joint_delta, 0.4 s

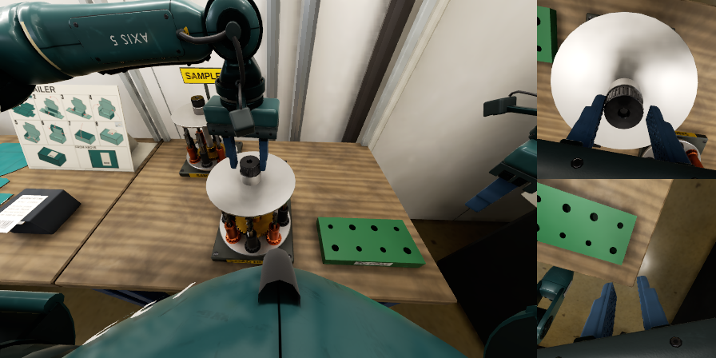R joints 127 86 -106 125 -76 106 9, 319 -368 228, 0 0 -100, 51 -86 1, 26. L joints 111 26 -89 107 -70 94 -102, 380 55 248, 0 0 -100, 7 100 0, 48. Torso joints 404. Base. Camera 110 3 483, 69 3 -72, 4 -100 0

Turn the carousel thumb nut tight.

R500500500500500500500500 L552499442501535454999500
